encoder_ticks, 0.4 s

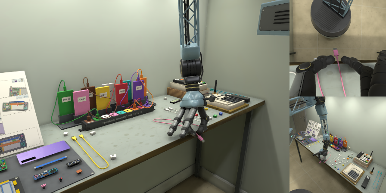R joints -46 70 -11 111 49 25 -131, 398 293 825, -31 -7 -95, -53 84 11, 18, tips 0 -21 166, 30 123 158, 0 21 171, -30 128 154. Torso joints 770. Base. Camera -398 589 1231, 95 -9 -29, -9 -100 0
1520,2843,1926,3307,2608,2335,558,18,0,-21,166,30,123,158,0,21,171,-30,128,154,770,0,0,2048

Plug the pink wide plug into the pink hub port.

1515,2851,1919,3298,2618,2342,553,26,0,-26,172,30,126,156,0,24,174,-30,128,153,770,0,0,2048
